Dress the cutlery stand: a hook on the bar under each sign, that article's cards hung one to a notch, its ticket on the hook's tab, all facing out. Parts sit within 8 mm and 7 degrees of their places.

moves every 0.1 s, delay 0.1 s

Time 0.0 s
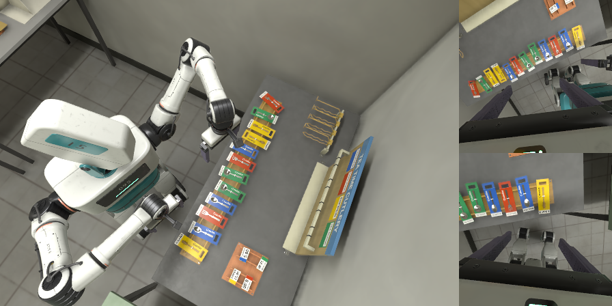C569 R452776287500600500428500430128e400697233 L503727344500600500428500431128e481682412

hold
B500500501
B500500505
B501500511
B501500517
B502500523
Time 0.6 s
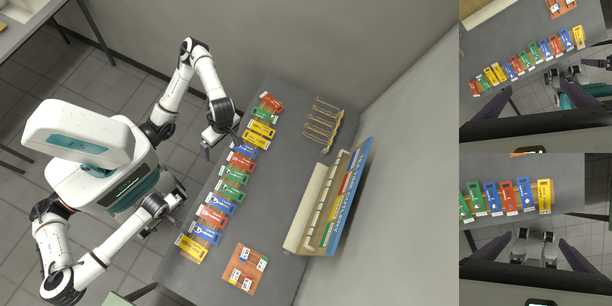C569 R452776288500600500429500429128e402697233 L503727346500600500429500429128e480682413

B502500528
L500500501 B502500532
B502500537
R500500501 B503500543
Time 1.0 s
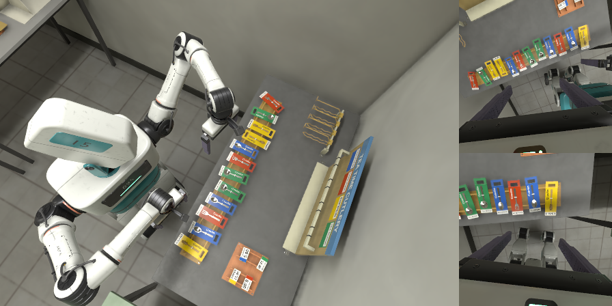C569 R457776292500600500435500424128e411697234 L502727354500600500435500424128e473683420

B504500548
B504500552
B504500556
B504501560
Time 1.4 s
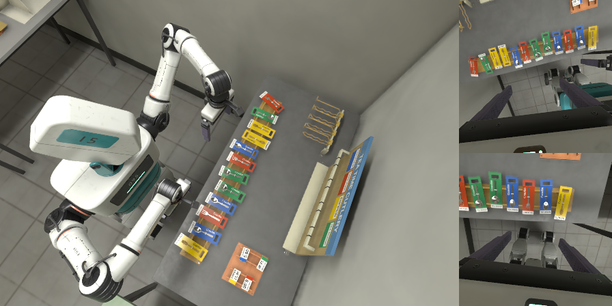C569 R464776301500600500447500415128e427697237 L500727369500600500447500415128e462683430

B504501564
L500500501 B504500567
B505500570
R500500500 B505500573
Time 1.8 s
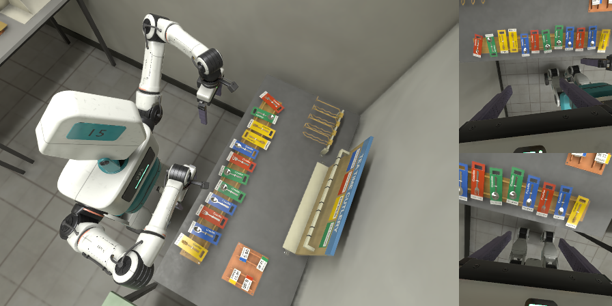C569 R470776315500600500464500407128e447697244 L493727388500600500464500407128e444683440

B505500576
B505501579
B505501581
B506500582
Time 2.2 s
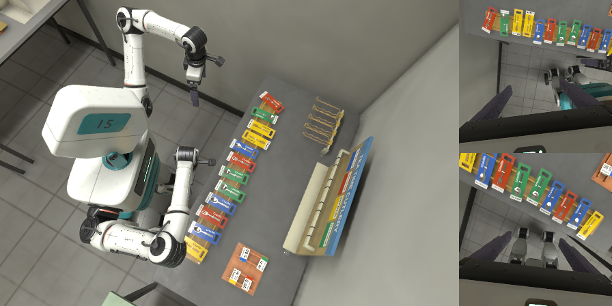C569 R475776332500600500487500401128e469697258 L480727408500600500487500401128e420683448

B506500583
B506500584
B506501585
B506501585
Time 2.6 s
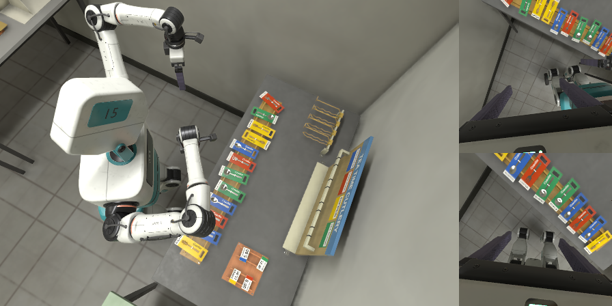C569 R476776351500600500513500401128e488697278 L461727426500600500512500401128e393683449

B505501584
B505500584
B506500583
B506500582
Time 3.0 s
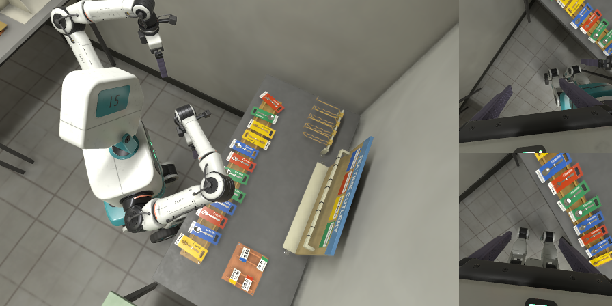C569 R471776370500600500538500407128e502697303 L437727439500600500538500407128e366683444

B505501580
B505501578
B505500576
B505500574
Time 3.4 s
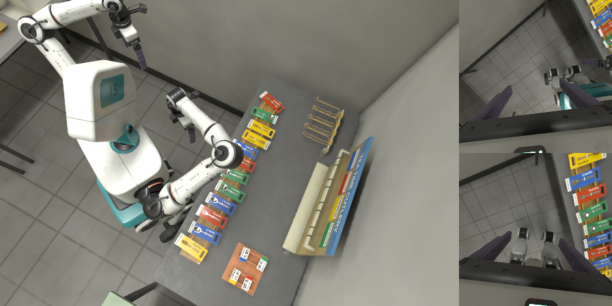C569 R462776387500600500559500420128e509697329 L412727445500600500559500419128e342683432

B505500571
B505500567
B504500564
B504501560
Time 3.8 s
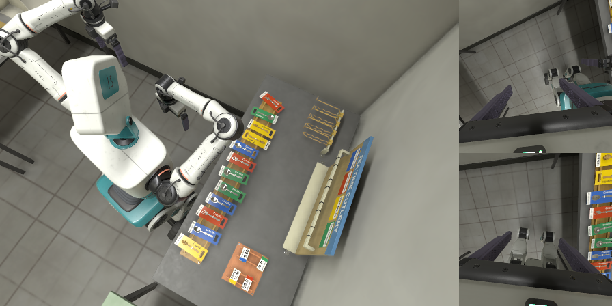C569 R451776399500600500576500434128e509697353 L390727445500600500575500434128e324683417

B504501556
B504500551
L501500500 B503500547
B502500542
